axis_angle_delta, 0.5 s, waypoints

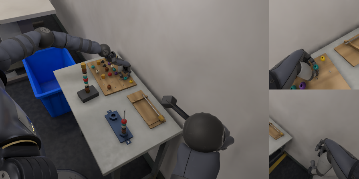R 478 -391 385, 0 0 -100, 100 0 0, 21, tips 16 22 106, 17 73 107, 6 44 74, -10 40 66, -22 39 59. L 694 235 29, -6 -27 -96, -98 21 0, 8, tips 15 -30 124, 15 -62 126, 6 -44 73, -10 -41 65, -21 -40 58. Base. Camera 143 -465 895, 45 50 -74, 78 -62 6

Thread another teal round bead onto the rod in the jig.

right position: 0.0 0.0 0.0; gripper: 2.1; thumb: 0.0 0.1 0.0; index: 0.1 0.0 0.0; middle: 0.0 0.0 -0.1; ring: 0.0 0.0 -0.1; little: 0.1 -0.1 0.0
left position: -2.5 -3.0 4.8; rotation: 0.00 -0.02 1.00 1.5; gripper: 0.0; thumb: 0.1 -1.0 -0.3; index: 0.1 1.0 -0.3; middle: 0.0 0.0 -0.6; ring: 0.0 0.0 -0.6; little: 0.0 0.0 -0.5
